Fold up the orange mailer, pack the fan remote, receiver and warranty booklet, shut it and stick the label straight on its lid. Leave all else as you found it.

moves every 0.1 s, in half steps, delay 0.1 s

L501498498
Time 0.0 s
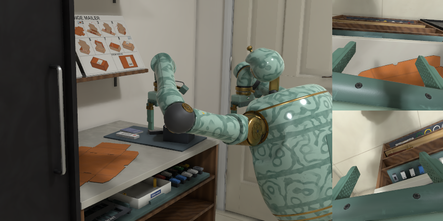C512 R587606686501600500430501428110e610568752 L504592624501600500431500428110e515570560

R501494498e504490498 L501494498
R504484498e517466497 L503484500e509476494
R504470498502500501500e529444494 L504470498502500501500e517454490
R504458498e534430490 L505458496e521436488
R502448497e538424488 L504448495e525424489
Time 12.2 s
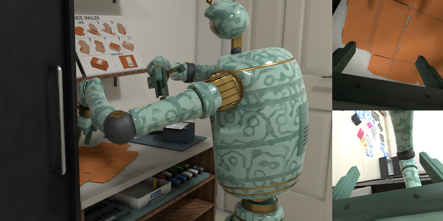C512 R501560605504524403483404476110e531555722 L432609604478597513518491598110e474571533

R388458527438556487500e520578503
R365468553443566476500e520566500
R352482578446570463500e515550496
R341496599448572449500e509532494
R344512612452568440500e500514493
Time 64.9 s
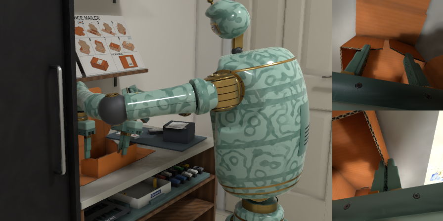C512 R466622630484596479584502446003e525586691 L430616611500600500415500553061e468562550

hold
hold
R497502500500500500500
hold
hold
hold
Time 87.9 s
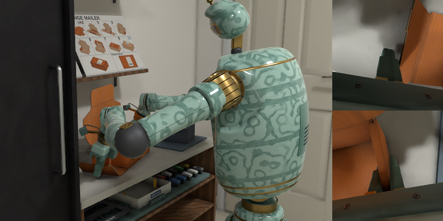C512 R466631689458590513529500596009e547588725 L446629597472595514530495595000e482576521

L515458548
L516456556500498500500
L518454563
L519456569500500500500
L520464571
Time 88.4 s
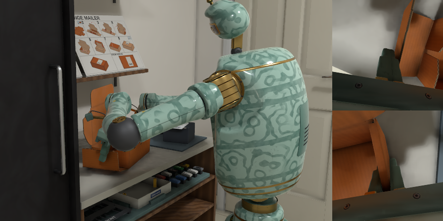C512 R466631689458590513529500596009e547588725 L450618610472595514529495595000e476574532

L522472575
L522482575
L518490570503500500530
L503496544513502492500
L488498516526504484540
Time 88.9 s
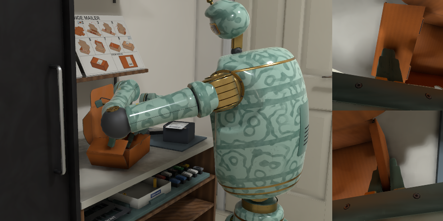C512 R466631689459590513530500595009e547588725 L456611628472595514530495595012e470571550

L486510502537506480530
L495520506540508482500
L500520517531506488500
L501516526520502497500
L502516531508500503500
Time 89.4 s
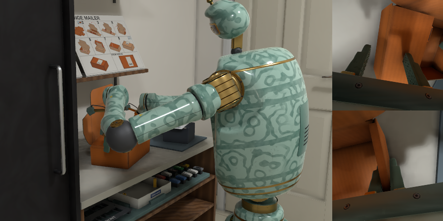C512 R466631689459590513530500595009e547588725 L454614633487590542532463587060e475581541

L502516528497498508497
L500518520481494513500
L495518511469492519495
L489516505466492522500
L486514499469494522500
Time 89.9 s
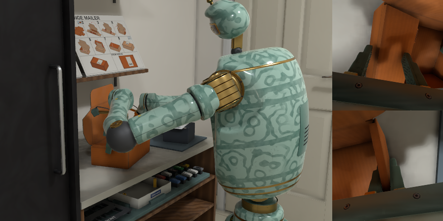C512 R466631689459590513530500595009e547588725 L454617638478592533532475591055e473581550

L490510497479496515500
hold
R498508499502498507500
hold
hold
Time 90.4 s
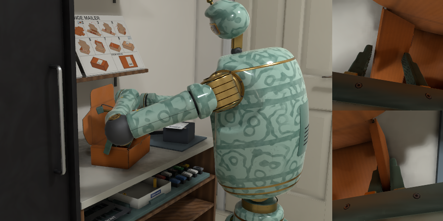C512 R466631689459590513530500595009e547588725 L453620638468593518531492595055e471579557

hold
L492514501498498506497
L483526500496498512500
L481534499497498515493
L482534497498498513486
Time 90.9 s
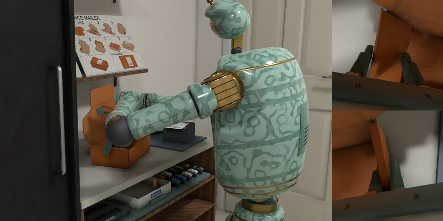C512 R466631689459590513530500596009e547588725 L450623638463591517530495595046e472581557

L484532495496498509500
L486524495494498508484
L492514494
L494512491499500502487
L494510491
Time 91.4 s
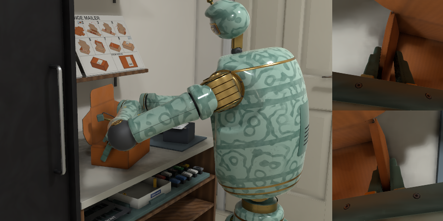C512 R466632689459590513530500595009e547588724 L448628637457589514529499596024e473583558

L498510493
L496508495497500500492
L498508496497500500493
L498506499497498500495
L498506499497498500495
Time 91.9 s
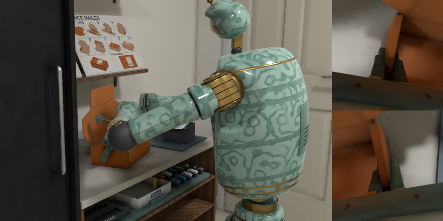C512 R466632689459590513530500595009e547588725 L447629636457589514530499596010e473583556

L498506499497500500495
hold
hold
hold
hold
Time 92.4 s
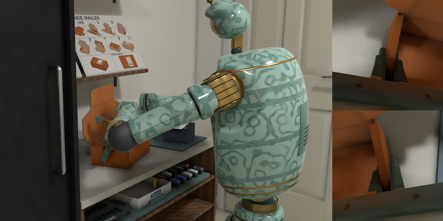C512 R466632689459590513530500595009e547588725 L447629635457589514530499596009e473583556

hold
hold
L500506500497498500507
L500510500
L500514500
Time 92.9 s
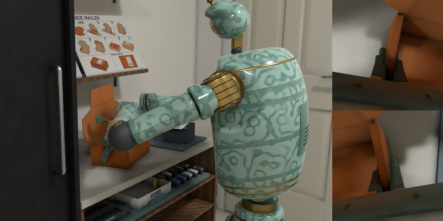C512 R466632689459590513530500595009e547588725 L447629635457589514529499596009e473583556

L500520500
L500528500
L500532500
L500536500
L500538500
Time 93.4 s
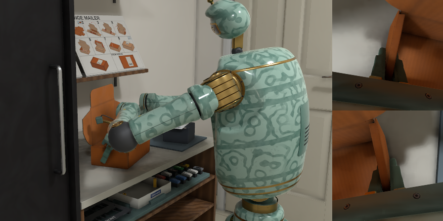C512 R466631689459590513530500595009e546588724 L447630635458590514529499596009e474584556

L497536500
L497534500
L497532500500500507510
L497530500501500506503
L497530500500500507497
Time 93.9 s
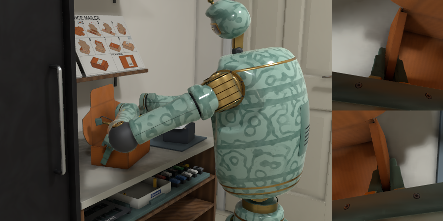C512 R466631689458590513530500595009e546588724 L447631635459590513529499596020e474584556

L494528501
hold
L494526501502498511496
hold
hold
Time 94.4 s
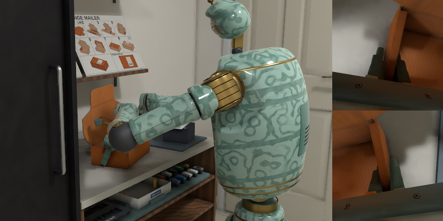C512 R466632689459590513530500595009e547588724 L448632635461591513530499595013e474584557

hold
hold
R497502500500500500500
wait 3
R497502500500500500515 L493514500502498511511
R497498500 L493498500
R497478500501498506500 L493474500
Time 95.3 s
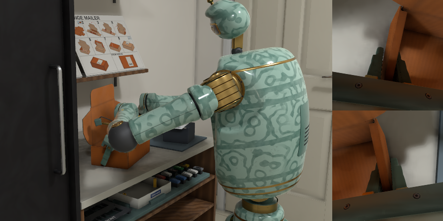C512 R466631689459590513530500595024e547588724 L448631635461591513530499595024e474584557

R497454500502498507500 L494446501
R500422500 L497414500
R508404506500500500532 L501398496500496503520
R532418534494504491500 L502414484505480494500
R555442567490510483500 L501440471512460484500
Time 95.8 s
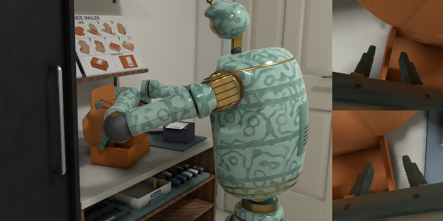C512 R467615690457589513529500596056e545581727 L447613635457589513527499596044e470576556

R563468593486514475500 L503462462517444477500
R553488603485516469500 L502474457519436474500
R512508605485518467500 L501480454519434474500
R470522602486518468500 L501484454520434473500
R441530588488516472500 L501484454520434473500
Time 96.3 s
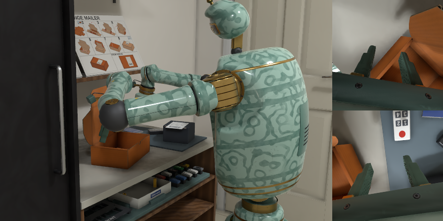C512 R476610715481598506543503590056e553571738 L447604624471595509473483595044e468566550

R436530574492514477500 L501482454522434474500
R445526559494512481500 L503482455519436474500
R458520544496510485500 L502482457520436473500
R476512522 L502482460519438474500
R491504509 L503482462518442476500
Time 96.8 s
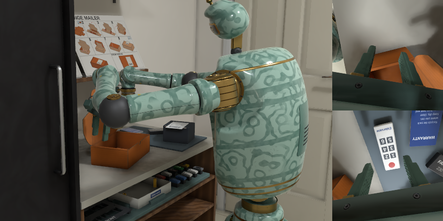C512 R462617731500600499552501585056e535566724 L447600613489598515421482559044e470560537

R499500502502500501500 L504484468514450481500
L502488477511462485500
L499494487507480490500
L501498496502494497500
hold
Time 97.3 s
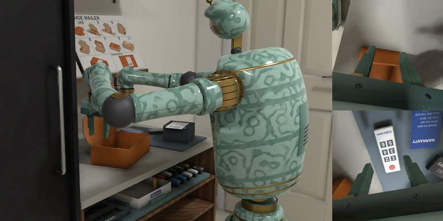C512 R461617732500600500552500585056e533566722 L447597607496597523405490528044e474558528

hold
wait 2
R503500500
R504500501
hold
hold
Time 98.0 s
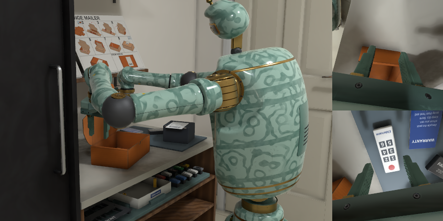C512 R462617732500600500553500585056e533566722 L448597607496597523405490528044e474558528

L501500498
hold
R502510501
R500532503
R500550503
R500556503
R500552503
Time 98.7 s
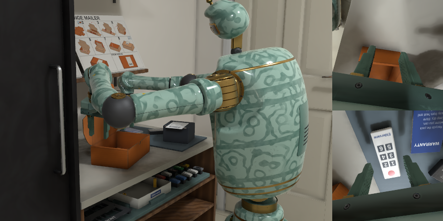C512 R461624732500600500552500585056e533568721 L448597607496597523405490528044e474558528

R500542500
R500528500
hold
L503498500
R501498498
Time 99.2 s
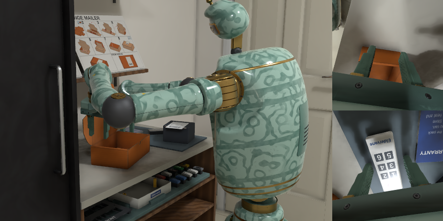C512 R461632733500600500552500585056e532572719 L448597607496597523405490528044e474558528

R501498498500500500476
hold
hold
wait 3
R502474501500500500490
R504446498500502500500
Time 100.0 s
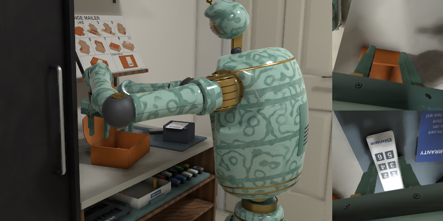C512 R461632733500600500552500585039e532572719 L448597607496597523405490528044e474558528

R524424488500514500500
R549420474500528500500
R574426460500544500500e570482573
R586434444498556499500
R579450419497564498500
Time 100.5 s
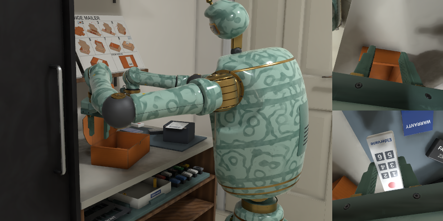C512 R470615728498600501567500574039e543569731 L448597607496597523405490528044e474558528

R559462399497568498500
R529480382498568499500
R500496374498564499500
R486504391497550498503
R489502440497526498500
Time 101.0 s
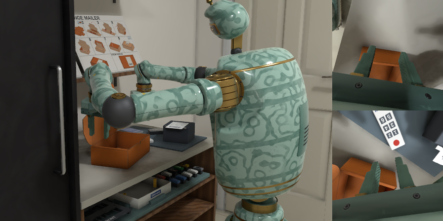C512 R481607699499600501598501520030e543560733 L448597607496597523405490528044e474558528

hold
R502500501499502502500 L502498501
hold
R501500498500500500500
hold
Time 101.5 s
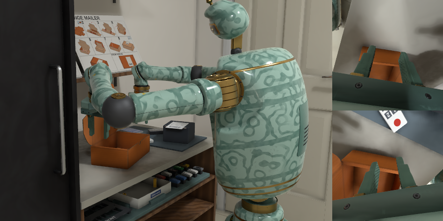C512 R480608694499600500599501512032e542560732 L448597607496597523405490528044e474558528

R502498501500500500524
R503504517500492500500
R503516540500480500500
R506528566500468500500
R506534586500458500500
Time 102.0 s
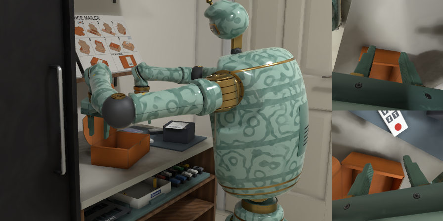C512 R480609698500600500598500519056e543561733 L448597606496597523405490528044e474558528

R507532589501456498500
R506528576501462498500
R503518550500474500500
R503508522
hold
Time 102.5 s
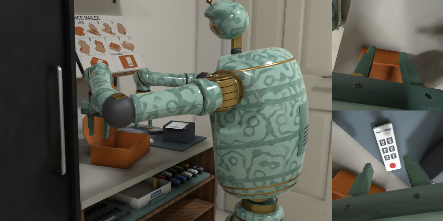C512 R481617717500600499587500550056e551568737 L448597607496597523405490528044e474558528

hold
R500504500
R502522501
R503544500
R503554500
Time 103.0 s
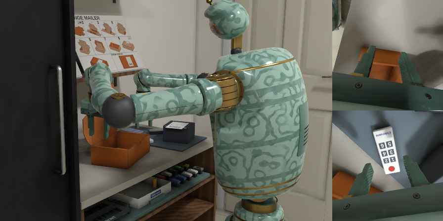C512 R482619718500600500586500551056e551569737 L448597607496597523405490528044e474558528

R503554500
R503546500
R503536500
R500518500
hold
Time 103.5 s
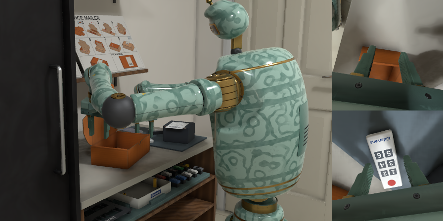C512 R482632718500600500586500551056e552577735 L448597607496597523405490528044e474558528

hold
R501498498500500500476
hold
hold
hold
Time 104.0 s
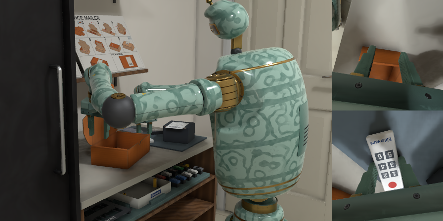C512 R482632718500600500586500551039e552577735 L448597607496597523405490528044e474558528

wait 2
R500472500500500500490
R500442500
R500410500
R502396497500502500500
R507406483500516500500
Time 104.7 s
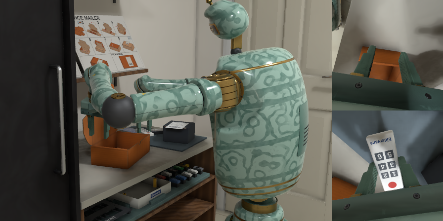C512 R482622718500600500586500551039e552571737 L448597607496597523405490528044e474558528

R512428464500530500500
R503462425500544500500
R489490390500552500500
R476504374498554499500
R470506374498554499500
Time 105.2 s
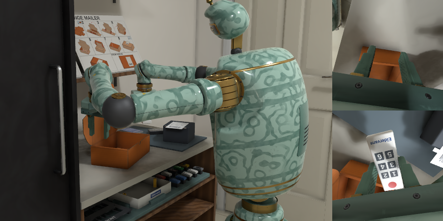C512 R482607704500600500597500523039e546560736 L448597607496597523405490528044e474558528

R465510375500554500500
R462514383499552502500
R464528404499544502500
R472546430499534502500
R484570461499518502500
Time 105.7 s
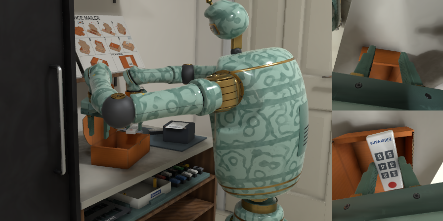C512 R473611673501600500597499478039e529557719 L448597606496597523405490528044e474558528

R495584486
R500580500
R502564501
R502544501502500501500
R502532501
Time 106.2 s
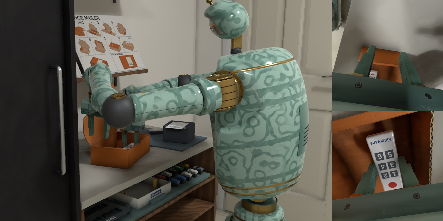C512 R471630668500600499595499470039e527569713 L448597607496597523405490528044e474558528

R502518501
R502506501
hold
hold
R500500500
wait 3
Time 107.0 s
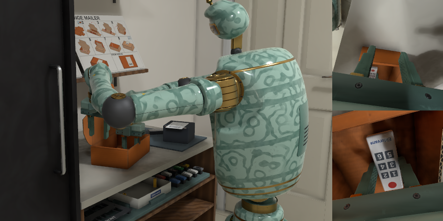C512 R471634668500600500595500470039e527571712 L448597607496597523405490528044e474558528

hold
hold
hold
hold
R500498500
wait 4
R503500500500500500511
hold
hold
R500498500
R500490500
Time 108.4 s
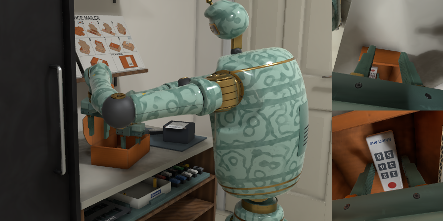C512 R471634668500600500595500470050e527571712 L448597607496597523405490528044e474558528

R502470501
R502446501
R502420501
R506408509499504502511
R515414538498514503500
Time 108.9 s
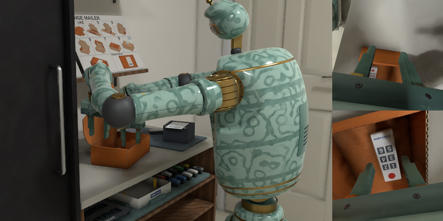C512 R471624668500600500595500470050e527565714 L448597607496597523405490528044e474558528

R524432569498524503500
R532460595496534505500
R537484609495538506500
R539496613495540506500
R539502613495540506500
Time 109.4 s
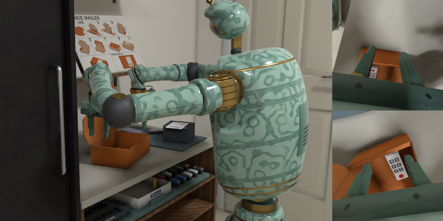C512 R478609690494600498584504446061e543555734 L448597607496597523405490528044e474558528

R537508612495540506500
R538514614494540505500
R539516610492538504500
R537516612494540505500
R536516610494540505500
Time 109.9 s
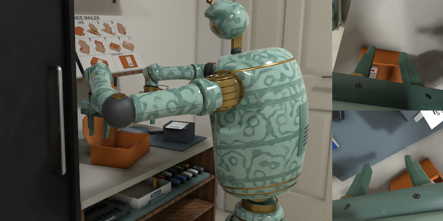C512 R487612716488599495562504421061e561557744 L448597607496597523405490528044e474558528

R536516610494538505500
R536516603495536506500
R533512591495532506500
R526510576496526505500
R517508552498518503500
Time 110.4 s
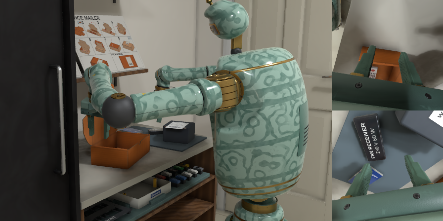C512 R496616744481598495532501405061e578559749 L448597607496597523405490528044e474558528

R508502526499510502500
hold
hold
hold
R497522498500498500500
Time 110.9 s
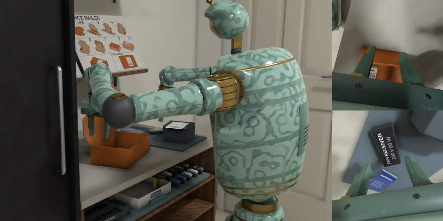C512 R498617751480598495524500403061e581559750 L448597607496597523405490528044e474558528

R494544495500496500500
R489556495500496500500
R489554495
R492544497
R495534496
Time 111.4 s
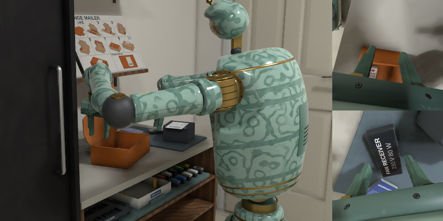C512 R495629750480598494526500403061e578564748 L448597607496597523405490528044e474558528

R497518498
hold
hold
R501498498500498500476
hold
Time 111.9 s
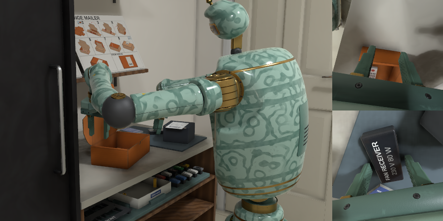C512 R495632749480598494526500404053e577566748 L448597607496597523405490528044e474558528

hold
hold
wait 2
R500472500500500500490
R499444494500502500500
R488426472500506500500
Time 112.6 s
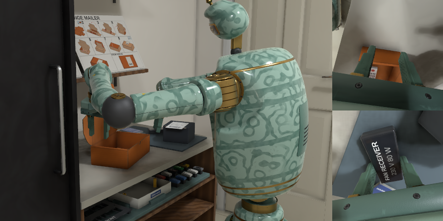C512 R495626749480598494526500404045e578564749 L448597607496597523405490528044e474558528

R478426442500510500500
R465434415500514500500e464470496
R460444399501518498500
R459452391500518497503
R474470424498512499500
